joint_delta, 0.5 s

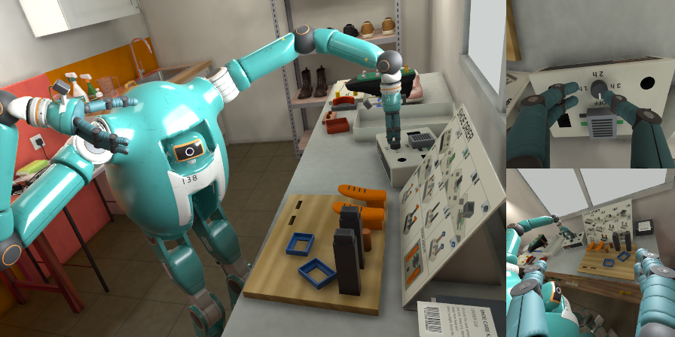R joints 37 67 48 137 -63 85 -53, 295 -225 445, 54 76 -37, 68 -65 -34, 126, tips 0 -75 146, 12 74 147, -12 74 147. L joints 107 83 -116 72 -62 68 119, 506 510 125, 3 -3 -100, -48 88 -4, 35, tips 0 26 145, 12 -25 146, -12 -26 146. Torso joints 469. Base. Camera 1030 -527 644, -69 57 -44, 70 69 -20

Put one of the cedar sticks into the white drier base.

R499499499500499500499500 L540491510640458427459501t500501500i500499500m500500500 B500500500
